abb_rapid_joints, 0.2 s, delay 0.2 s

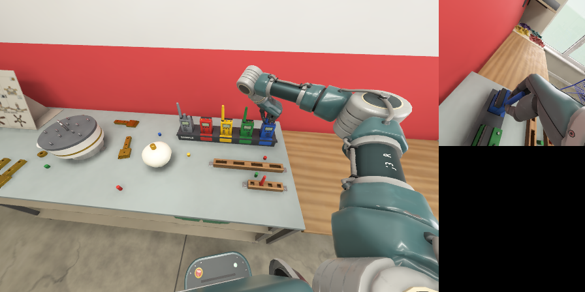R joints 92 42 -97 81 64 -112 146, 602 -309 953, 15 -6 -99, -31 -95 1, 2, tips 15 34 124, 16 57 125, 7 45 62, -10 42 56, -22 42 51. Torso joints 664. Base. Head -9 50. Camera 131 -16 1381, 63 -10 -77, -16 -99 0
MoveAbsJ [92.0,41.7,-96.6,80.9,64.1,-111.9,146.0], vmax, fine, tool0;
g_MoveTo 2.0;
Set_thumb [14.6,34.0,124.0];
Set_index [16.0,56.6,125.3];
Set_middle [6.8,45.4,62.5];
Set_ring [-10.1,42.0,56.0];
Set_little [-21.9,41.7,50.5];
Set_torso [664.3];
Set_base [0.0,0.0,0.0];
Set_head [-9.2,50.1];

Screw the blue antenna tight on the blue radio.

MoveAbsJ [92.1,42.3,-96.8,81.9,63.5,-110.9,144.5], vmax, fine, tool0;
g_MoveTo 0.0;
Set_thumb [16.6,41.0,122.0];
Set_index [17.5,50.1,123.3];
Set_middle [6.7,45.4,62.4];
Set_ring [-10.1,42.6,56.0];
Set_little [-21.5,41.7,50.4];
